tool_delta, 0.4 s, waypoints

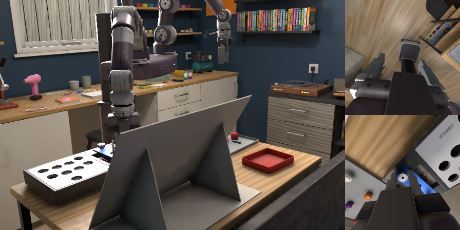R -155 373 984, 0 100 -1, -99 0 -16, 32. L 259 176 1754, 0 100 0, -34 0 -94, 94. Base. Camera 1263, -1 25 97, 100 3 0

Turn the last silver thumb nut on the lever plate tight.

R500500500499500390500 L500500500 B500500500
